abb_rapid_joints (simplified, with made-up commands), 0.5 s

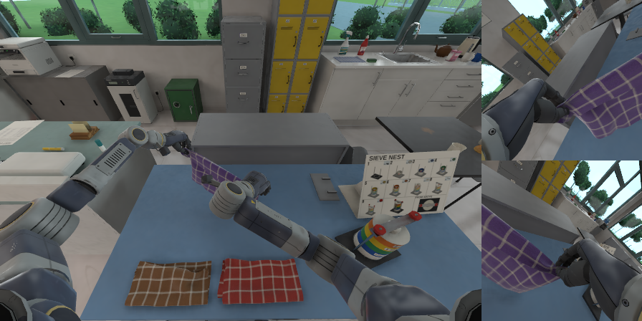R joints -1 38 -58 96 -23 -113 77, 494 -46 1042, 23 -16 -96, 81 -52 28, 0, tips 16 45 122, 22 59 126, 4 59 126, -13 51 122, -28 52 109. L joints 42 71 -76 53 99 -44 -43, 701 238 1050, 24 -17 -96, -77 57 -29, 0, tips 18 -42 125, 22 -54 127, 7 -51 127, -13 -47 122, -28 -49 109. Torso joints 696. Base. Head 0 44. Camera 117 2 1561, 72 0 -70, 0 -100 0
T_ROB_R: MoveAbsJ [-1.3,38.5,-58.5,95.7,-23.0,-113.4,76.7], v10, fine, tool0;
T_ROB_R: g_MoveTo 0.0;
T_ROB_R: Set_thumb [16.2,44.8,121.9];
T_ROB_R: Set_index [21.7,58.9,126.4];
T_ROB_R: Set_middle [4.3,58.6,126.1];
T_ROB_R: Set_ring [-12.9,50.6,121.7];
T_ROB_R: Set_little [-27.9,52.4,109.4];
T_ROB_L: MoveAbsJ [41.8,70.7,-75.5,52.7,99.1,-43.8,-43.0], v10, fine, tool0;
T_ROB_L: g_MoveTo 0.0;
T_ROB_L: Set_thumb [17.7,-41.8,125.0];
T_ROB_L: Set_index [22.2,-54.1,126.7];
T_ROB_L: Set_middle [7.1,-51.2,126.9];
T_ROB_L: Set_ring [-12.7,-47.0,122.1];
T_ROB_L: Set_little [-28.0,-49.2,109.3];
Set_torso [696.4];
Set_base [0.0,0.0,0.0];
Set_head [0.0,44.1];

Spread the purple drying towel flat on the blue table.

T_ROB_R: MoveAbsJ [-4.9,43.2,-56.8,90.8,-24.0,-114.4,78.0], v80, fine, tool0;
T_ROB_R: Set_thumb [20.6,74.5,104.7];
T_ROB_R: Set_index [19.9,35.0,115.3];
T_ROB_R: Set_middle [4.3,46.6,119.7];
T_ROB_R: Set_ring [-12.8,50.5,121.7];
T_ROB_R: Set_little [-27.8,52.4,109.4];
T_ROB_L: MoveAbsJ [41.2,70.5,-72.5,50.3,100.6,-42.7,-45.5], v50, fine, tool0;
T_ROB_L: g_MoveTo 0.2;
T_ROB_L: Set_thumb [20.3,-81.9,101.7];
T_ROB_L: Set_index [18.5,-28.7,114.3];
T_ROB_L: Set_middle [4.6,-37.8,119.9];
T_ROB_L: Set_little [-27.9,-49.2,109.3];
